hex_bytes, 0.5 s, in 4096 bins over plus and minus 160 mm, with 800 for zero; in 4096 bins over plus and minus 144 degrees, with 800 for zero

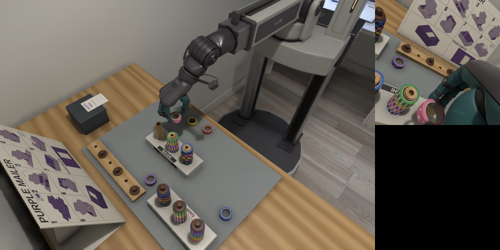R -48 641 574, 1 100 2, -89 2 -46, 31, tips 15 22 121, 24 68 123, 6 68 123, -8 28 66, -17 31 57. Base. Camera 805, -1 77 64, 100 1 0

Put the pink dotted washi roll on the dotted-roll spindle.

682A068027F97FB73DD4F7FB7CF80F80080080080280C8027F48077E7800800800800800800
